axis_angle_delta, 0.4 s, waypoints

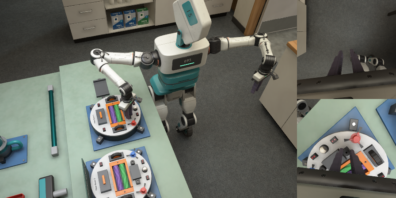R 247 -429 113, 0 1 -100, 67 -75 -1, 24. L 383 399 207, 0 0 -100, 32 -95 0, 25. Base. Camera 1210 -604 1440, -61 20 -77, 31 95 -1

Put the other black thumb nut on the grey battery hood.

right position: 0.0 -0.1 0.1; rotation: -0.75 -0.66 -0.04 0.5; gripper: 3.9
left position: 0.0 0.0 0.0; rotation: -0.43 -0.89 -0.17 0.2
